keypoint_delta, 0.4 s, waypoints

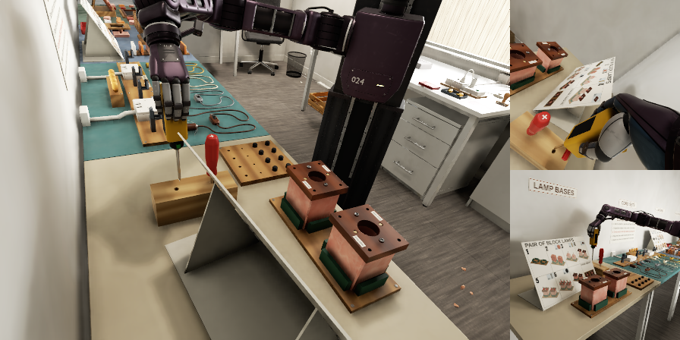R -124 255 544, -3 100 -1, 42 0 -91, 36, tips 13 14 105, 18 63 105, 4 63 105, -10 63 102, -23 60 92. Base. Camera 519, 6 57 82, 99 -10 0

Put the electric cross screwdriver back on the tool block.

R498510500506501487493501514t501531490i500486497m501491497r500494498l500500500 B500500500
